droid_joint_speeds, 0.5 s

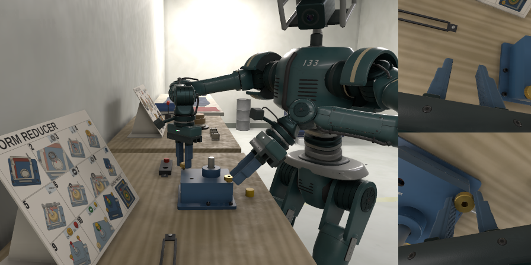R joints 76 35 -82 101 -101 93 54, 451 -126 91, 0 0 -100, 21 -98 0, 27. L joints 52 61 -62 128 -133 58 38, 472 162 136, 61 -36 -70, -50 -86 0, 35. Torso joints 436. Base. Camera 958 761 392, -52 -83 -20, -85 53 1

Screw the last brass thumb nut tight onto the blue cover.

[-0.11, -0.02, 0.14, -0.01, -0.06, 0.09, 1.99, 1.00, 0.00, 0.00, 0.00, 0.00, 0.00, 0.00, 0.00, 0.68, 0.000, 0.000, 0.000, 0.000]
